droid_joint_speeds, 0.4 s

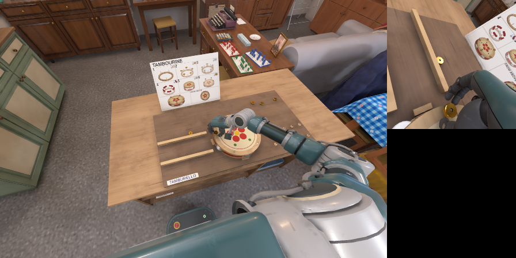R joints 16 56 -40 95 67 -41 -21, 482 -250 77, -1 -1 -100, 77 64 -2, 30, tips 15 25 124, 24 70 125, 7 69 125, -10 40 65, -22 39 60. Torso joints 855. Base. Camera 120 -24 762, 52 -14 -84, -27 -96 0

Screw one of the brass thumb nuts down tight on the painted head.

[0.54, -0.26, -0.21, -0.70, 0.99, -1.03, -2.23, 0.69, 0.000, 0.000, 0.000, 0.000, 0.000, 0.000, 0.000, 0.000, 0.000, 0.000, 0.000, 0.000, 0.000, 0.000, 0.000, 0.001, 0.000, 0.000, 0.000]
